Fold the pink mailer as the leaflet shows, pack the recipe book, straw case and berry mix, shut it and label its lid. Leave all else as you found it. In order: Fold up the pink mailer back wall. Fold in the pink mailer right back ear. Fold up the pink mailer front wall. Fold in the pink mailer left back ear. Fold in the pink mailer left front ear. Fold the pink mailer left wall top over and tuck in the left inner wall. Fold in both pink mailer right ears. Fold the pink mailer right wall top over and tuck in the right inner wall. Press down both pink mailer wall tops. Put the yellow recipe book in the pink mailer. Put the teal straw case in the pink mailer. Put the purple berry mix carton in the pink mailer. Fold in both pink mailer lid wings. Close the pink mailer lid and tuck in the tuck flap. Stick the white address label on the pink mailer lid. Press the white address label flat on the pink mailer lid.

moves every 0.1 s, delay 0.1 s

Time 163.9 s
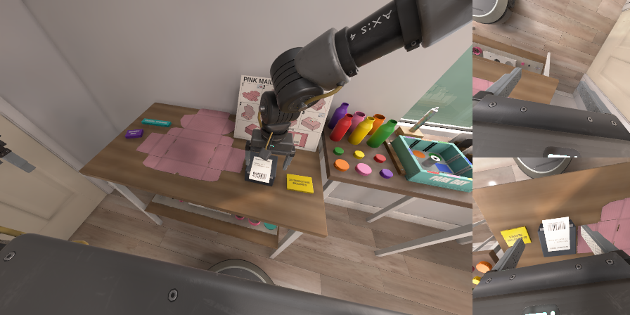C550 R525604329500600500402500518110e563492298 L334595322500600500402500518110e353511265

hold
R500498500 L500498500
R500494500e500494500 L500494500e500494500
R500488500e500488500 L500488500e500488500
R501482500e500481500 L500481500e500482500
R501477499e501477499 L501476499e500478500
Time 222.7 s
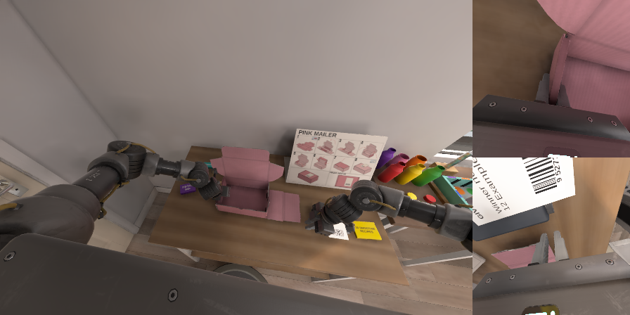C550 R578681303478597504479499402013e639589268 L483688350517590541598491480009e414595328

R497526500500500501540
R497523501501500502540
R494515501502500507540
R490506503503500512540
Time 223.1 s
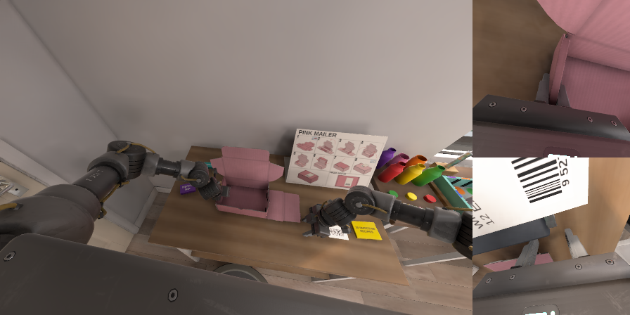C550 R577689303476597504479499402059e637593268 L483688350517590541598491480009e414595328

R489498504503500514526
R489495504503500513500
R488490505502500510500
R488486506502500507500
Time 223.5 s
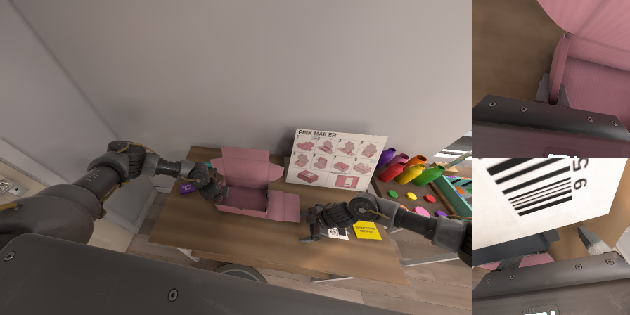C550 R573690305461592508480499402100e639595263 L483688350517590541598491480009e414595328

R481480508503500506500 L500502500502500501500
R474475510505499507500 L502502499503500502500
R468473511506498508500 L504502499503501502500
R467473512507498508500 L504502499503501502500
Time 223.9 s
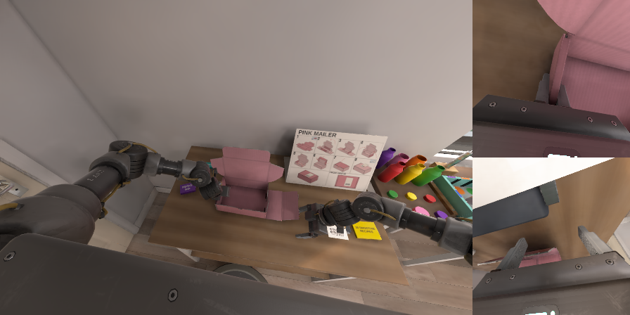C550 R567683307453587512479502402100e640593262 L483688350513590542598495480009e416595329

R467475511507499507500e497500506 L502502500503500503500
R469478508506499505500 L502502500503500503500
R469479506508496503500 L502502500
R469481506511492500500
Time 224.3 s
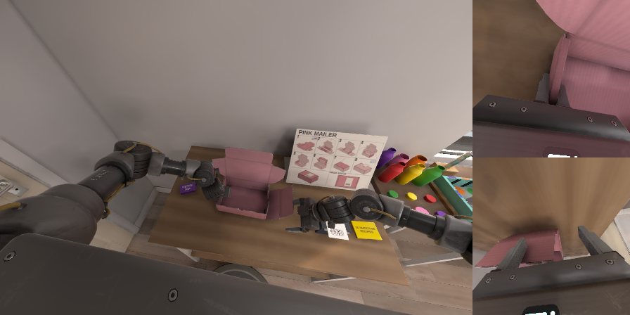C550 R555673311445581519479509403100e640593264 L483688350510590542598499479009e419595329

R471487508514487495500 L501502500502499500500
R473495512516483491500
R476504516519478485500
R481510518520476480500
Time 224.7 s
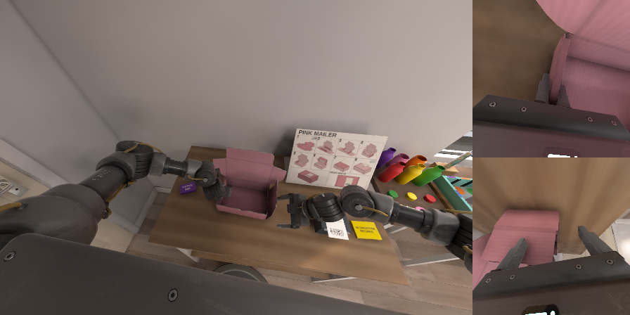C550 R545667314445580524492523403100e635595270 L483688350509590543598500479009e420596329

R487513521521475475500
R492515523520474472500e464497539
R497516525519474469500
R501516526517474468500
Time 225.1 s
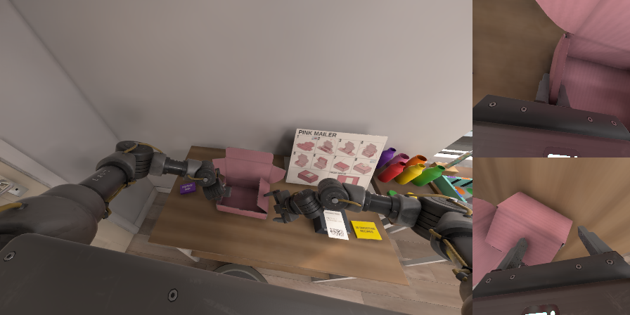C550 R538671321460586531532545416099e623596283 L483688350509590543598500480009e420596329

R505515525515474468500
R508513525512475467500
R510511523509476467500
R510508521507478469500
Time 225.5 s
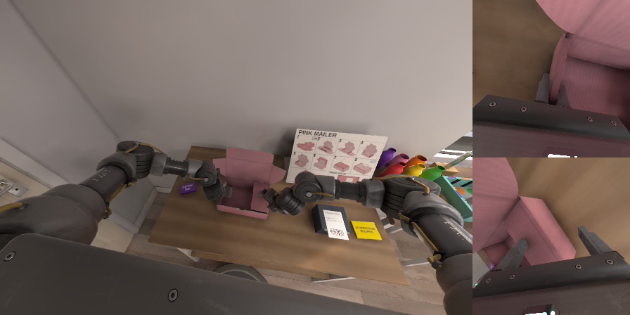C550 R539678332488590542580533450100e608594297 L483688350508590542598500480009e420596329

R509506517505481474500
R507505513503485480500
R505504507501492488500e481495509
hold
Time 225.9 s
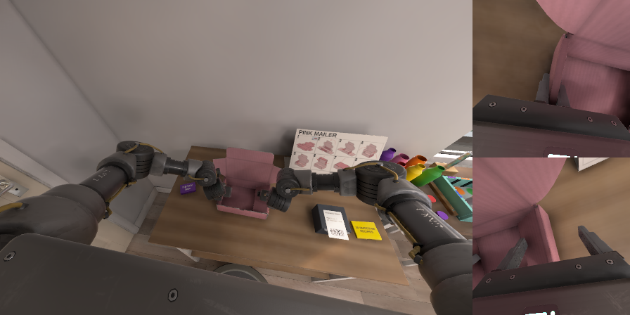C550 R542680338508587548597504477100e595591304 L484688350509590542598500480009e420596329

hold
hold
R498505501500500499460
R496508503500500499460
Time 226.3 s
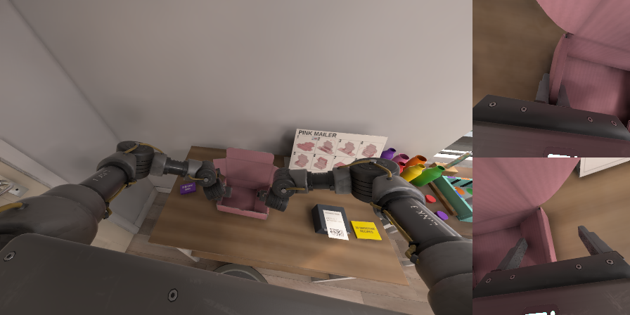C550 R542680339510587549598500479100e592591306 L484689350509590542598500480009e420596329

R494509503500500500460
R496507502500500500460
R498505500500500500460
R501503500500501500460
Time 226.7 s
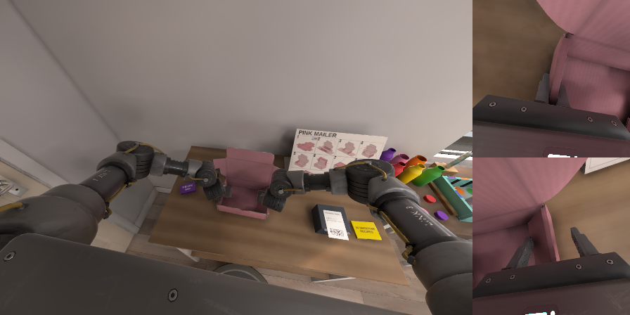C550 R540683340510587549598500479067e590592306 L484689350509590543598500480009e420596329

R502501500500501500460
R502499500500500500462
R504498500
R504497500
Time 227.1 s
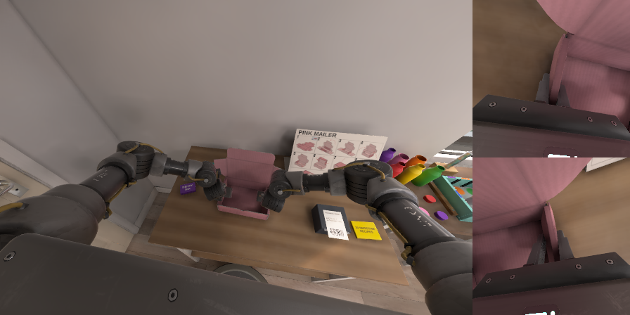C550 R540684340509587549598501479023e590592305 L484688350510590543598499479009e420596329

R503497500
R503498500
R503499500
hold
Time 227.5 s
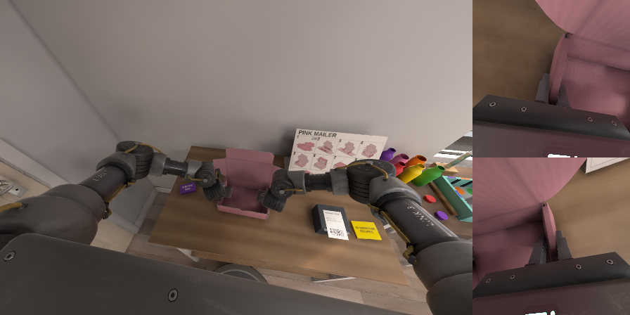C550 R540682340509587549598502479020e591592305 L484688350510590543598498479009e420596329

hold
R503498500
R503495500
hold
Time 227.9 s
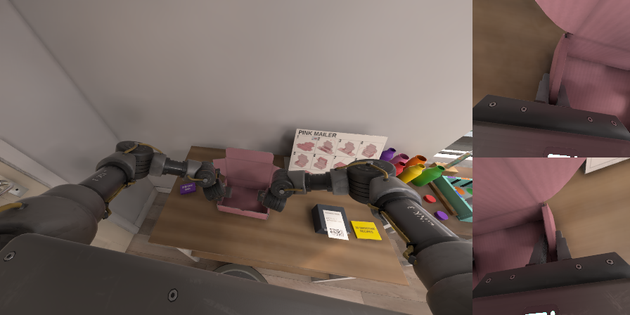C550 R540682340509587549598502479018e591592305 L484688350511590543598498479009e419596329

hold
hold
hold
hold
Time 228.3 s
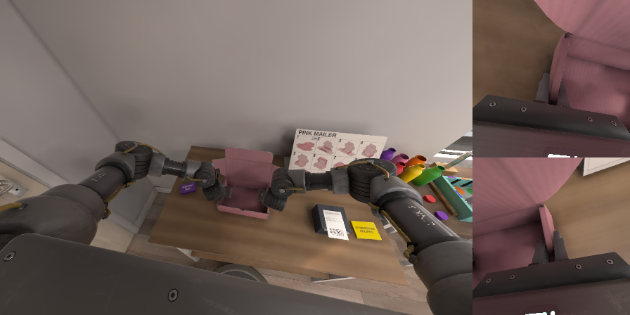C550 R541681340510587549598501479011e591591306 L484688350511590543598498480009e419596329

R500506500500500500497
R500514500
R501519499
R502519500
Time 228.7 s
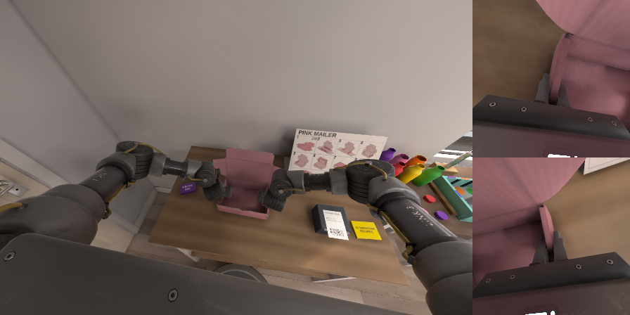C550 R540683340510587549598500479010e590592305 L484689350509590543598500480009e420596329

R501521499
R501522500
R502521500
R502522500
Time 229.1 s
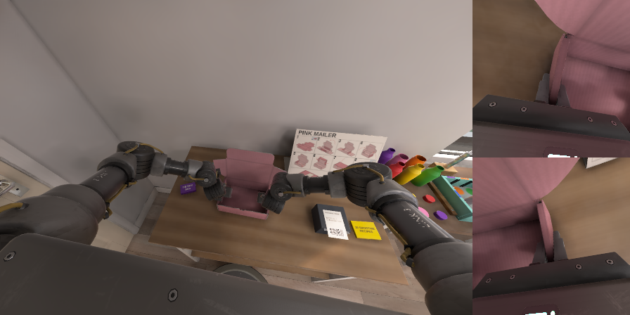C550 R541687341510587549598500479010e590594305 L484689350509590542598500480009e421596330

R502522500
R502522501
R502522501
R502519502
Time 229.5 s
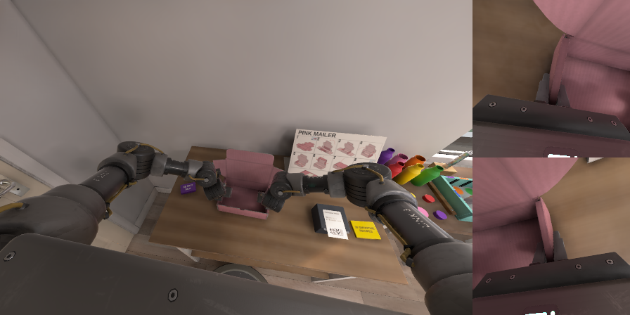C550 R541689341509588546598500480010e590595306 L484689351509590542598500480009e421596330

R502510502
R503500503
R502498503
R502498503
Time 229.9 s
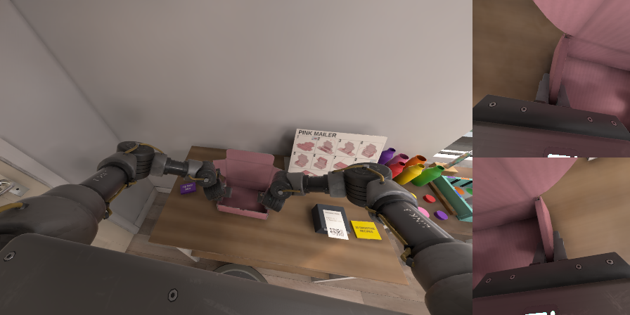C550 R541688340509589544598500480010e590594305 L484689350509590542598500480009e420596330

hold
hold
hold
R501506502
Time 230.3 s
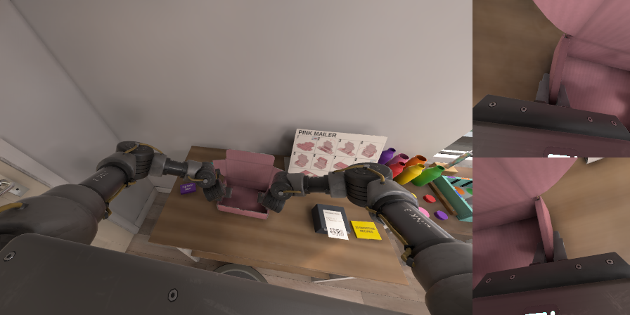C550 R541688340510588546598500479010e590594305 L484688350510589545598500480009e420596329

R501511502
R501517502
R502523502504500498500
R502524502
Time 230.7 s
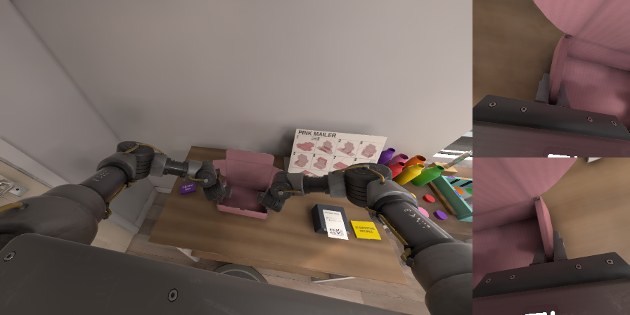C550 R541689340509589545598500480010e590595305 L484689350509590543598500480009e420596330

R502525501
hold
R501502503500500500500 L501502503499500500500
hold
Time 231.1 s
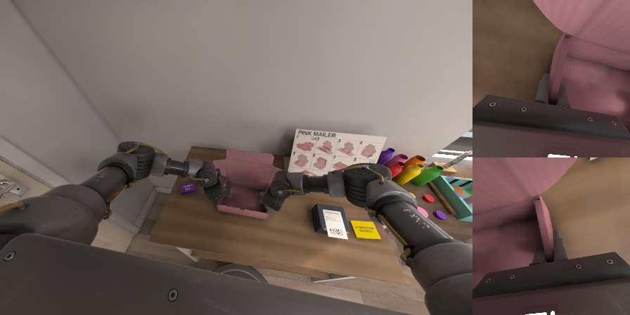C550 R541689341509590544598500480010e590595306 L484689351509590542598500481009e421596330

hold
hold
L500502499500500500500
R500501501503500499540 L499502499500500500540
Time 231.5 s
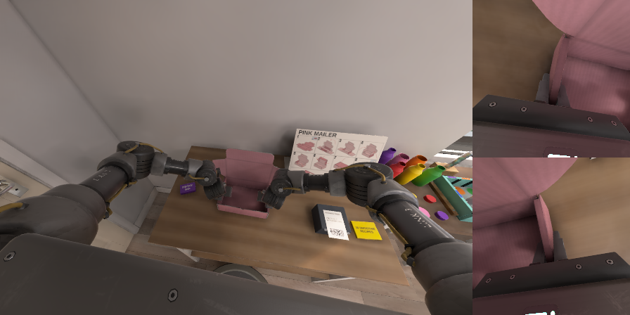C550 R540689340508591541598500481010e590594305 L484688350509590542598499481009e420596329

R500501501503500499540 L500502499499500500540
R500501501503500500540 L500502499499500500540
R500501501503500500540 L500502500500500500531
R500502500502500500540
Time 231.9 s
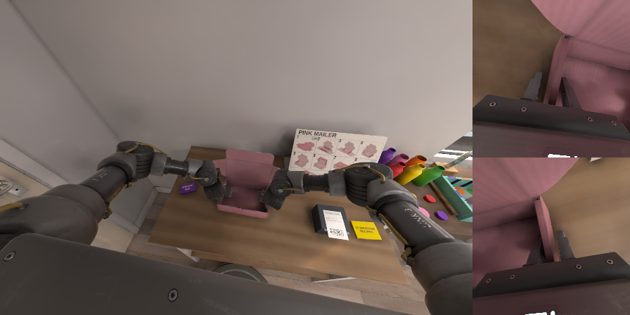C550 R540689340509590542598500481025e590594304 L484688350509590542598499481035e420596329

R500502500501500499540 L499502500
R500502500501500499540
R500502500501500500536
hold
